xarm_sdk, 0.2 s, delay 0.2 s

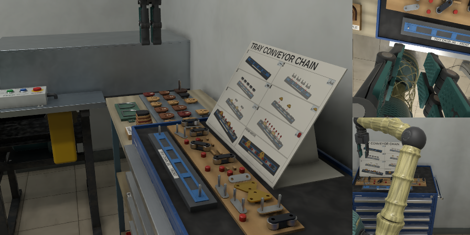R 661 22 1266, 0 0 -100, 2 -100 0, 30. Camera 568 -935 1400, 15 92 -35, 99 -17 -1
arm.set_servo_cartesian([661.2, 21.8, 1266.3, -179.8, 0.1, 0.9])
arm.set_gripper_position(229)

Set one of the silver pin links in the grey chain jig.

arm.set_servo_cartesian([708.7, -73.3, 1266.5, -180.1, 0.3, 2.7])
